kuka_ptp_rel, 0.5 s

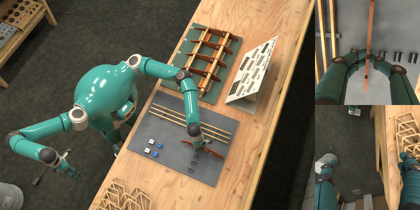R joints 101 131 -57 118 125 -110 10, 226 -455 236, 4 3 -100, 98 18 5, 126, tips 0 -75 146, 12 74 147, -12 74 147. L joints 116 41 -96 65 -79 81 -26, 622 139 77, 18 12 -98, 32 -95 -6, 0, tips 0 9 145, 12 -7 147, -12 -7 146. Torso joints 467. Base. Camera 880 -369 1681, -35 30 -89, 73 68 -6

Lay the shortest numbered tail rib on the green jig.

L: PTP_REL {A1 5.04, A2 11.33, A3 1.74, A4 12.59, A5 1.68, A6 4.83, A7 1.97}
